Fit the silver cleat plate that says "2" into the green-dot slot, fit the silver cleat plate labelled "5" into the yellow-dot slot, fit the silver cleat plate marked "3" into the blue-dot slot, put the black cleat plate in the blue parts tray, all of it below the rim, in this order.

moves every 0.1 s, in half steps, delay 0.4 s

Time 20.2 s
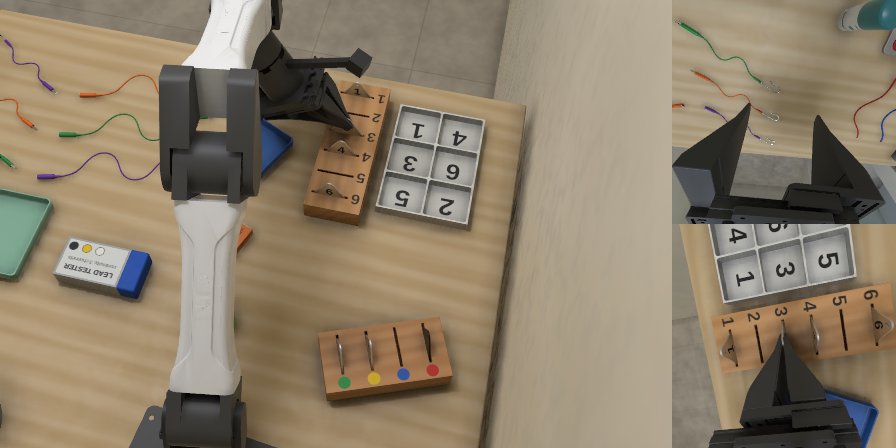C560 R506710409552585493477506403001 L353698427500600499405500533075

R521474410502538503500
R524494382502550503500
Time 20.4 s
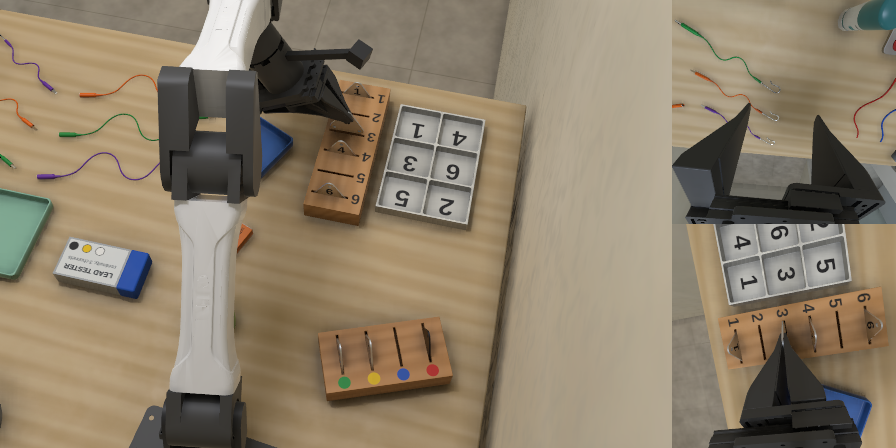C560 R506706409552585493477506403001 L353698427500600499405500533075

R527506362504558505500
R527514347505566503500
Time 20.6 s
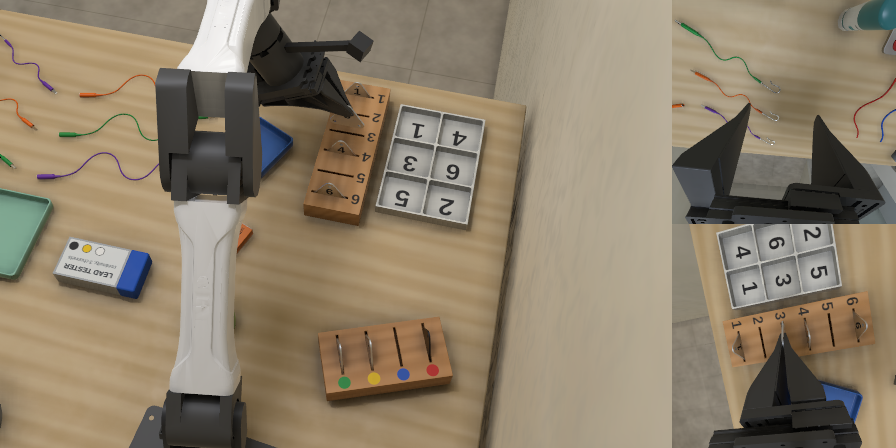C560 R506701407551586492474506404001 L353698427500600499405500533075

R527518334504570502500
R526518329503572500500
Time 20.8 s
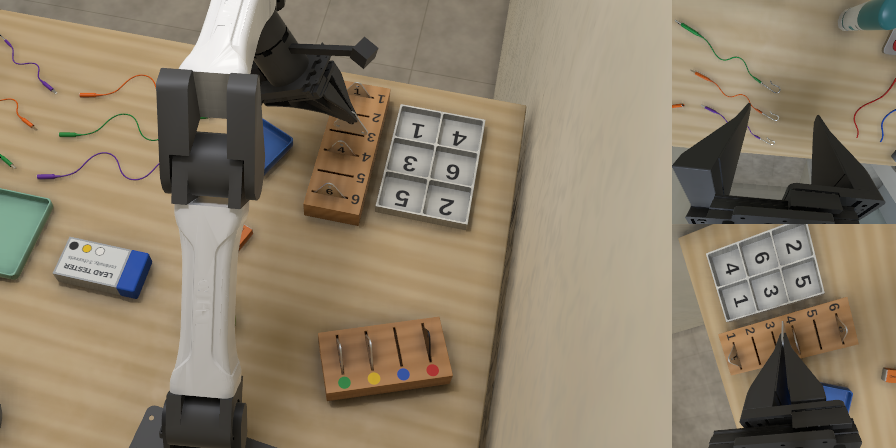C560 R508699401549586487465506407001 L353698427500600499405500533075

R527518327503572500500
R526518332501572502500
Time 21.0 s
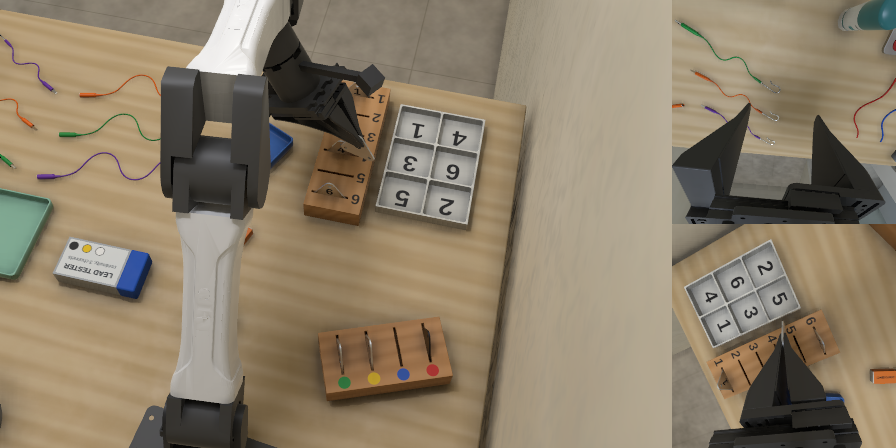C560 R510699389545587480450506414001 L353698427500600499405500533075

R525518341500568500500
R523518360500560500500
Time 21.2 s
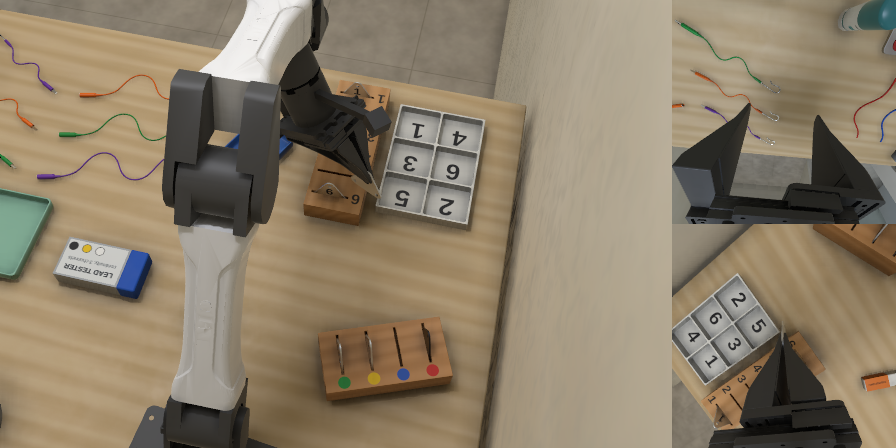C560 R513701376540587472433507426001 L353698427500600499405500533075

R522516379500550500500
R517514408500538500500
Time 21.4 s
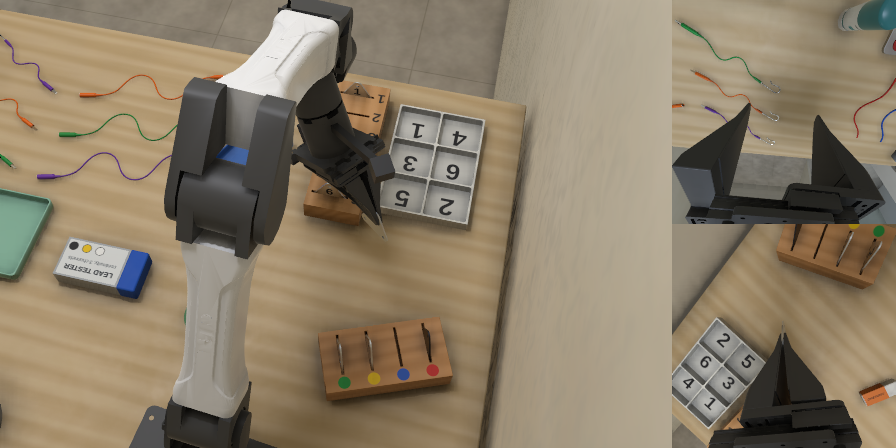C560 R516702361533588465419507441001 L353698427500600499405500533075

R509512434499528498500
R503510462
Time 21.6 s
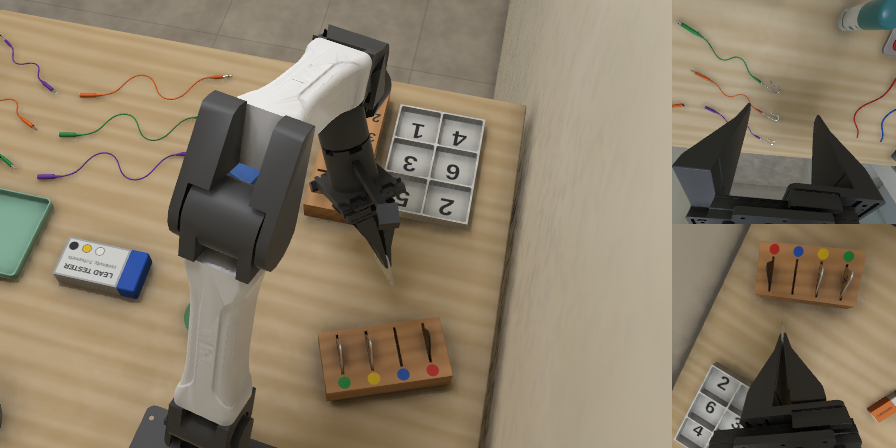C560 R518704347525588459409506459001 L353698427500600499405500533075

R500508480498510501500
R498508491
